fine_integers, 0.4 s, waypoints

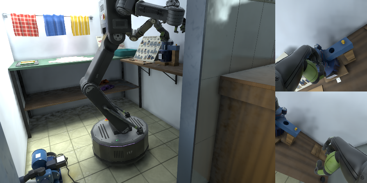R 473 -186 1035, 0 0 -100, 99 13 0, 23, tips 17 21 106, 17 73 107, 6 44 74, -10 40 66, -21 39 60. L 493 69 967, 0 0 -100, -98 -19 0, 3, tips 18 -33 106, 18 -60 107, 6 -43 74, -10 -40 65, -21 -39 59. Base. Camera -329 -1296 1027, 35 88 -32, 93 -38 -3
47346,-18598,103519,20641,23639,28,2299,1676,2053,10615,1692,7319,10728,616,4385,7430,-964,3986,6586,-2088,3923,5990,49268,6861,96679,-24166,20019,40,330,1764,-3322,10582,1847,-5969,10716,613,-4335,7351,-952,-4010,6548,-2111,-3917,5939,0,0,0

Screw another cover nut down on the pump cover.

47305,-18427,103570,20628,23628,11,2362,1680,2046,10616,1655,7397,10760,617,4386,7440,-970,3995,6563,-2064,3919,5988,49455,6973,96597,-13044,28577,197,0,1833,-3953,10324,1950,-5152,10455,619,-4337,6831,-947,-4010,6029,-2014,-4019,5497,-2,6,3
